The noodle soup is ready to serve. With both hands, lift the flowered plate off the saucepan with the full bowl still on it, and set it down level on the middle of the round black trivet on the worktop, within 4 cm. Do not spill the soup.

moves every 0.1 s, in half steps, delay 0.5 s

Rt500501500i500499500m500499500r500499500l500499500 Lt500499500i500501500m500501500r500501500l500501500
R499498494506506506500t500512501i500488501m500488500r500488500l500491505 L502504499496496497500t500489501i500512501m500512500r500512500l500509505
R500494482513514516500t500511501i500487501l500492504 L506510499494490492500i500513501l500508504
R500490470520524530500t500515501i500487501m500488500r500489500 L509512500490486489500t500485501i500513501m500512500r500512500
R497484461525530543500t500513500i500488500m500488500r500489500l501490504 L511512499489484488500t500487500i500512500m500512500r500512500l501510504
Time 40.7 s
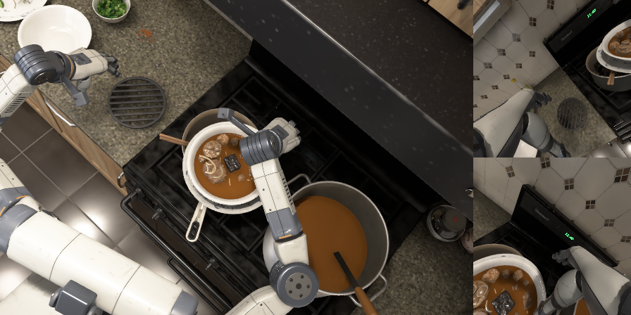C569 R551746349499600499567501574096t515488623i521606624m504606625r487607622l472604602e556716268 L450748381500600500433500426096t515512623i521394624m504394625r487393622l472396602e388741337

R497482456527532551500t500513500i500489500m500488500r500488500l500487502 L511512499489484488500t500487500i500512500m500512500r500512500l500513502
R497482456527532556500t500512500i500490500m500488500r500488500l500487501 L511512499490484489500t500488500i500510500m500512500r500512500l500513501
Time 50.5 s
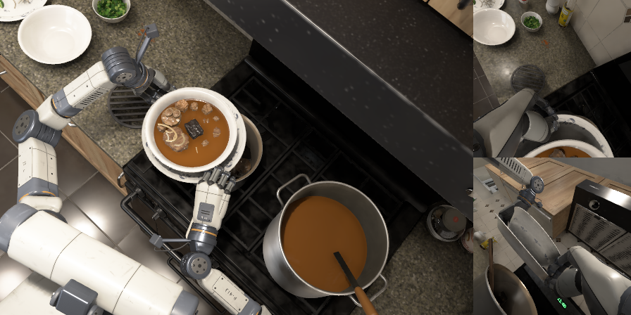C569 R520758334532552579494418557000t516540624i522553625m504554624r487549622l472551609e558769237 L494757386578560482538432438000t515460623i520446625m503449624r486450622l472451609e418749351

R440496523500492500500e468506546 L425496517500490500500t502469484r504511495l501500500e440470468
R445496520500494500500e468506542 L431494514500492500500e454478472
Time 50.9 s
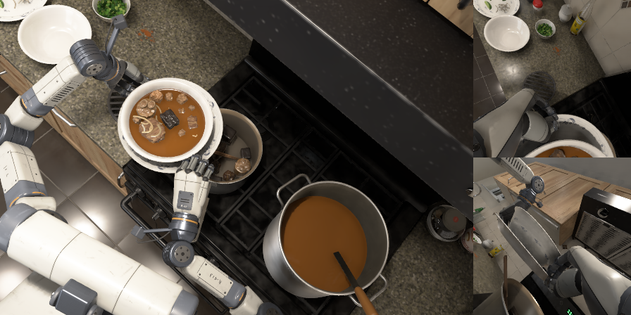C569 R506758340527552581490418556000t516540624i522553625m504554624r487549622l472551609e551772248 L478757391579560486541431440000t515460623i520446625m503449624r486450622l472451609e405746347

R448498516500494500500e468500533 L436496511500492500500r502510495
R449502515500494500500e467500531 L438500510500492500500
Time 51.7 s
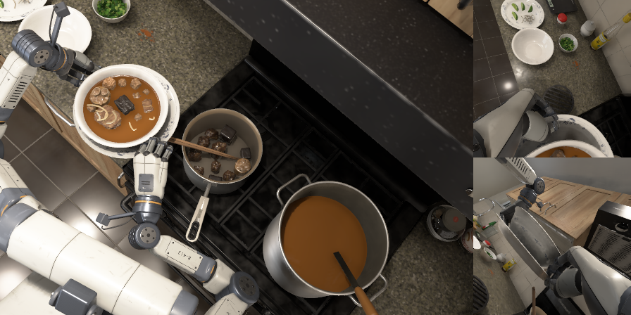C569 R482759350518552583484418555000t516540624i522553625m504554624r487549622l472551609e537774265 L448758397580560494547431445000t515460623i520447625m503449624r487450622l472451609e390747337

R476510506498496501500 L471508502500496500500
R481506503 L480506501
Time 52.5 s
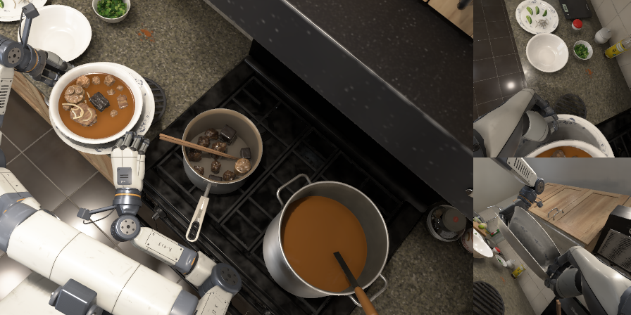C569 R469765355513552584482418554000t516540624i522553625m504553624r487549622l472551609e527776270 L432764400580560499551431448000t515460623i520446625m503449624r487450622l472451609e390755333

R499512498e502512504 L501512497e498512501
R499526498t503536479m501489494e501528502 L501524497e498526501
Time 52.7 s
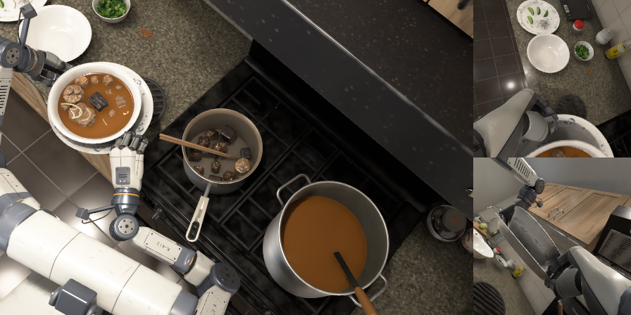C569 R468765355513552584482418554000t516540624i522553625m504553624r487549622l472551609e526776270 L431764400580560499551431448000t515460623i520447625m503449624r487450622l472451609e390756332

R499536498e501538502 L501536497i499521489r501509495e500538500
R499546498e501542497 L501544497e502544499
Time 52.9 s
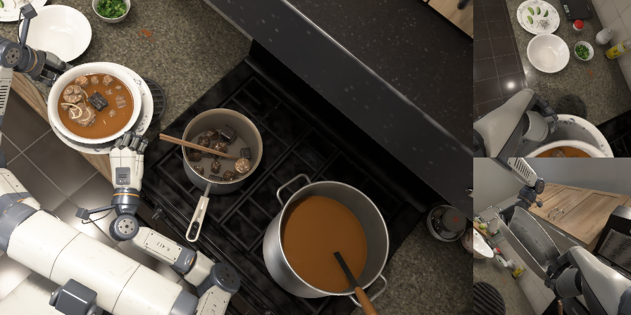C569 R468765355513552584482418554000t516540624i522553625m504553624r487549622l472551609e526776270 L431764400580560499551431448000t515460623i520447625m503449624r487450622l472451609e390756332

R501546497e501542497 L501544497e502544499
R499538498e500540500 L501536497e500538500
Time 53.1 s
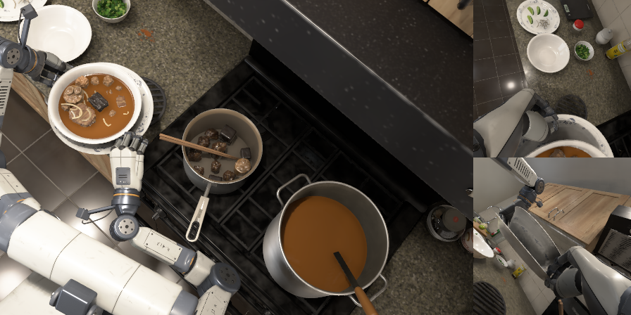C569 R468766355513552584482418554000t516540624i522553625m504553624r487549622l472551609e526777271 L431765400580560499551432448000t515460623i520447625m503449624r488450622l472451609e390756332

R499536498e499538503 L498534496e498538501
R498536496e501538502 L498534496e501538502
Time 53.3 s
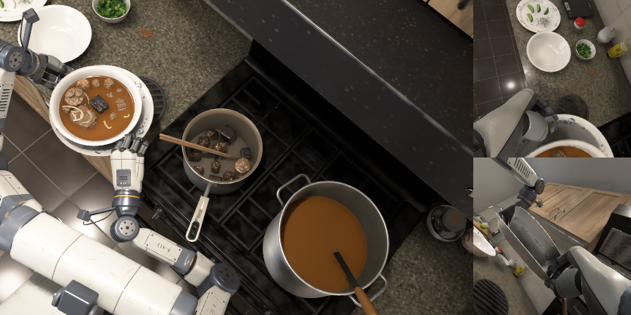C569 R468771355513553584482418554000t516540624i522553625m505553624r487549622l472551609e526782271 L431770400580560499551432448000t515460623i520446625m503449624r488450622l472451609e390761332

R498536496e500538500 L501534497e501536502
R499532498e499536503 L502532499e499534503
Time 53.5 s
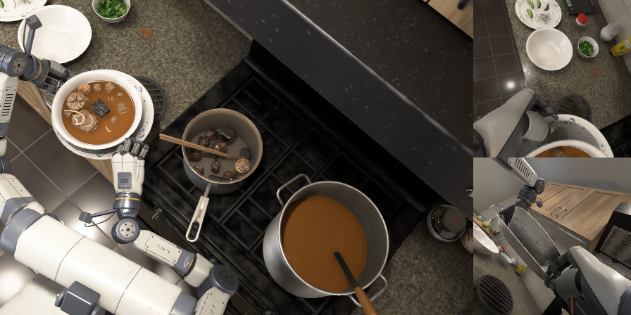C569 R468776355513553584482418554000t516540624i522553625m505553624r487549622l472551609e526785270 L431774400580560499551431448000t515460623i521446625m503449624r488449622l472451609e390764332

R499534498e499538503 L499534498e499536503
R499536498e500538500 L499534498e501538502
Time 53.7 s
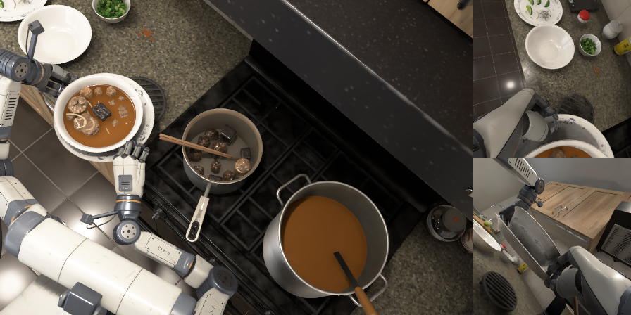C569 R468780355513552584482418554000t516540624i522553625m505553624r487549622l472551609e526789270 L431779400580560499551431448000t515460623i521446625m503449624r488449622l472451609e390769332

R499536498e500538500 L499536498e501538502
R501530497e501536502 L501530497e499534503
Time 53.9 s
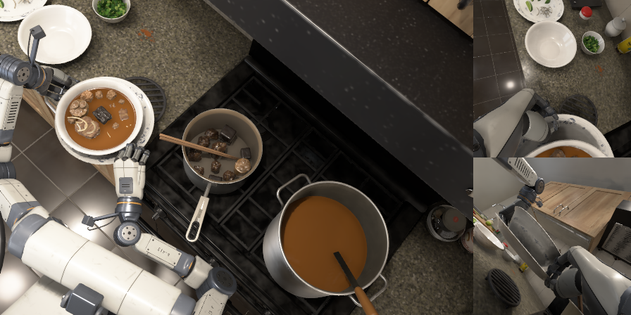C569 R468786355513552584482418554000t516540624i522553625m505553624r487549622l472551609e526796270 L431784400580560499551431448000t515460623i521446625m503449624r488449622l472451609e390776332

R499534498e501538502 L501532497e498536501
R499536498e501540502 L499534498e499538503
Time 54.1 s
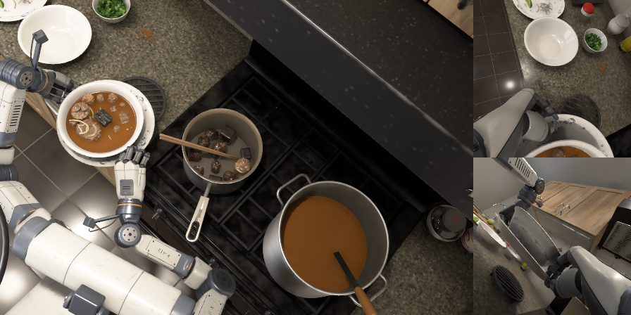C569 R468789355513552584482418554000t516540624i522553625m505553624r487549622l472551609e526798270 L431788400580560499551431448000t515460623i521446625m503449624r488449622l472451609e390778332

R499532498e500538504 L499530498e499534503
R499520498e501530506 L499520498e498526505
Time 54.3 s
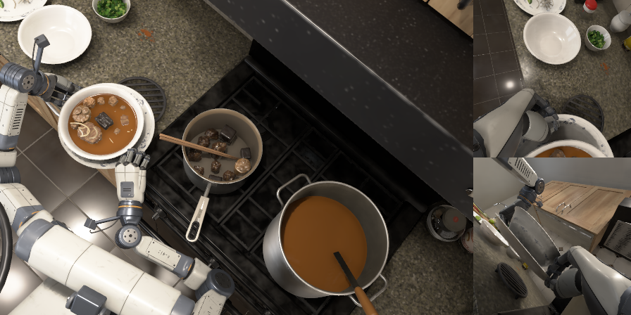C569 R468794355513552584482418554000t516540624i522553625m505553624r487549622l472551609e526802270 L431792400580560499551431448000t515460623i521446625m503449624r488449621l472451609e390782332

R499506498e500516504 L501506497e499514503
hold
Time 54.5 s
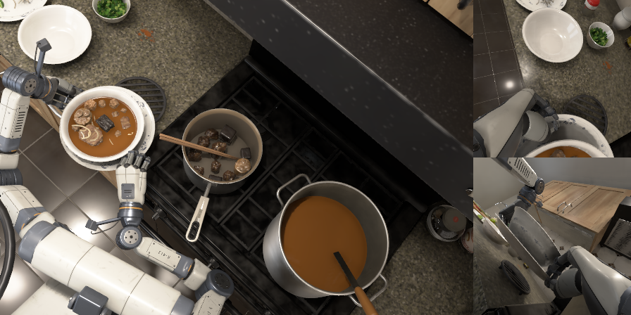C569 R468799355513552584482418554000t516540624i522553625m505553624r487549622l472551609e526809270 L431797400580560499551431448000t515460623i521446625m503449624r488449621l472451609e390789332

hold
hold
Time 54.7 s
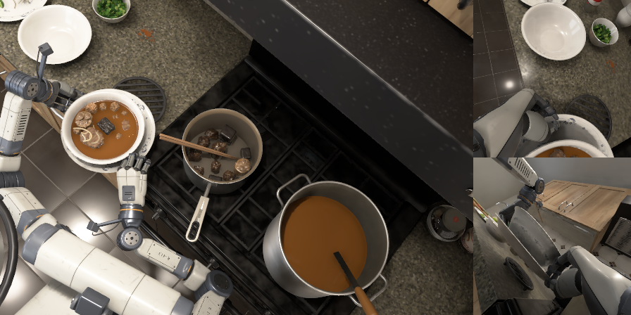C569 R468802355513552584482418554000t516540624i522553625m505553624r487549622l472551609e526811270 L431801400580560499551431448000t515460623i521446625m503449624r488449621l472451609e390791332

R499500498
hold
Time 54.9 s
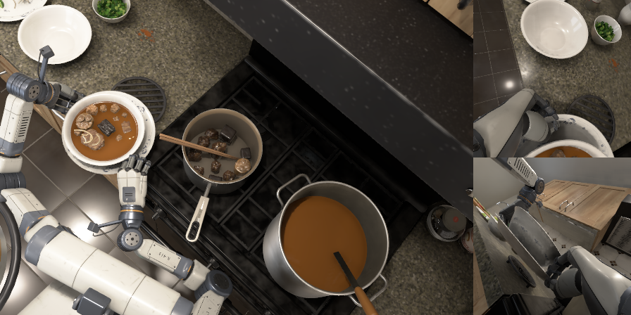C569 R468804355513552584482418554000t516540624i522553625m505553624r487549622l472551609e526815271 L431803400580560499551431448000t515460623i521446625m503449624r488449621l472451609e390794332

R501498502 L501498502
R504498507t504536480i497483492m500490495 L504500507
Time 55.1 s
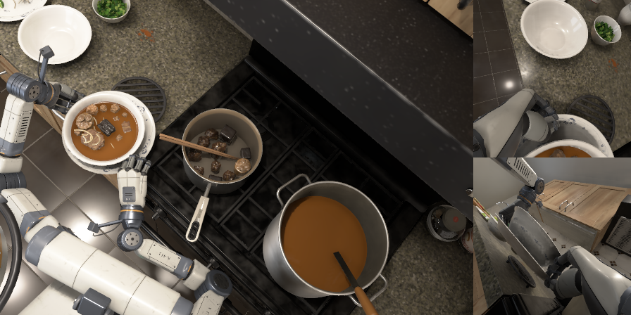C569 R468804355513552584482418554000t516540624i522552625m505553624r487549622l472551609e526815271 L431803400580560499551432448000t515460623i521446625m503449624r488449621l472451609e390794332

R509498518 L508500516
R511500526 L512498523t501470485
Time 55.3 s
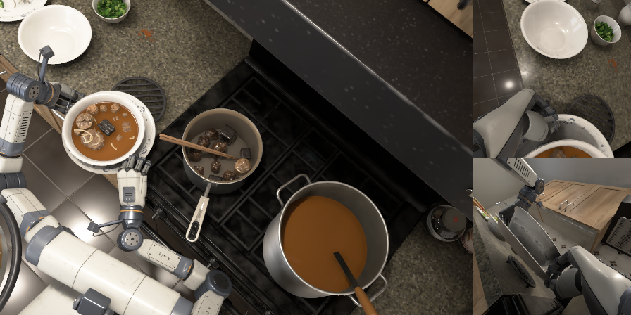C569 R468804355513552584482418554000t516540624i522552625m505553624r487549622l472551609e526815271 L431803400580560499551432448000t515460623i521446625m503449624r488449621l472451609e390795332

R515502533 L517498532
R518502538 L521502539
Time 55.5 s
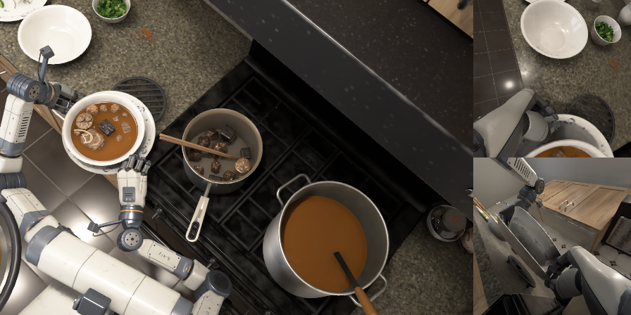C569 R468804355513552584482418554000t516540624i522552625m505553624r487549622l472551609e526815271 L431803400580560499551431448000t515460623i521446625m503449624r488449621l472451609e390795332

R520504542497498499500e509478518 L522504542499500498500
R517504541e512466523 L520504542e513464525
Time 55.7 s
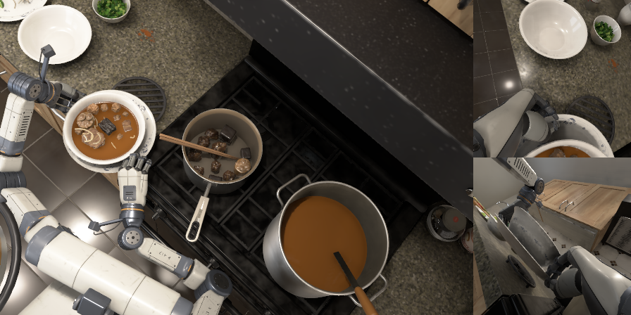C569 R469804356513552584482418554000t516540624i523552625m505553624r487549622l472551609e526815271 L432803402580560499551431448000t515460623i521446625m503449624r488449621l472451609e390794333

R517504541e509468522 L517504541500498500500e527484526
R520504542e500478518 L520504542e544500531
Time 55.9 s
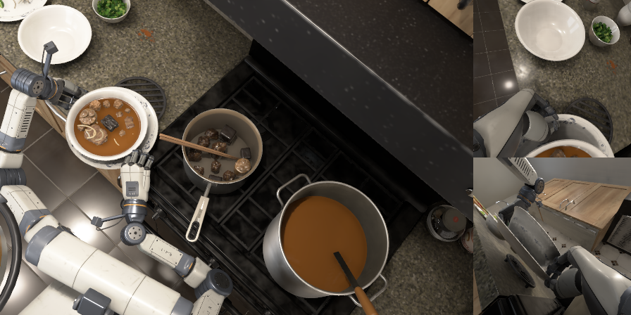C569 R470804360513552584482418554000t516540624i524552625m505553624r487549622l472551609e527814272 L433804405580560499551431448000t515460623i521446625m503449624r488449621l472451609e390792334

R520506542e496486514 L522506541e551508532
R520508537e493488513 L521508539e552504529
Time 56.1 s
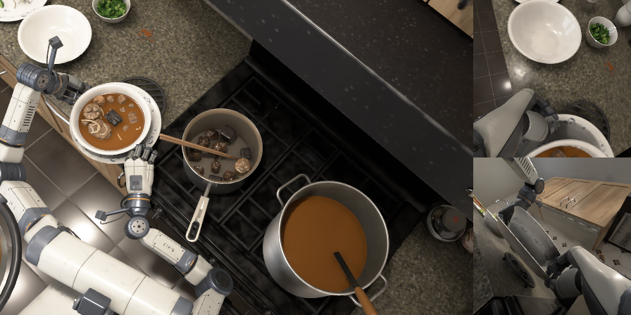C569 R472805364513553584482418554000t516540624i524552625m505553624r487549622l472551609e527814272 L436804410580560499551431448000t515460623i521446625m503449624r488449621l472451609e390788336

R518510534e492492511 L520512534
R515510528t505537479i496482491e489494510 L519512531500498500500
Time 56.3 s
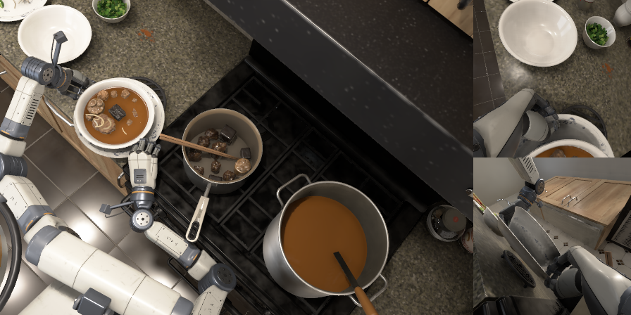C569 R474806369513553584481418555000t516540624i524552625m505553624r487549622l472551609e528810275 L438805414580560498550431448000t515460623i521446625m503449624r488450621l472451609e392783339

R512510523e490496507 L516512526
R509510518e490496507 L512512519
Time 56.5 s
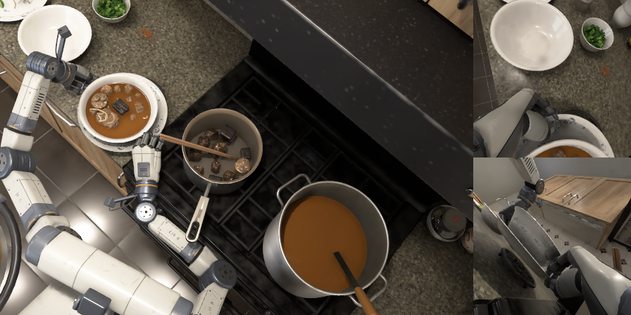C569 R476807374513553584481419555000t516540624i524552625m505553624r487549622l472551609e528808277 L440806419580560498550431449000t515460623i521446625m503449624r488450621l472451609e396783343

R507512512i499483492e492498506 L509512513500500500500
R505510509 L507510510
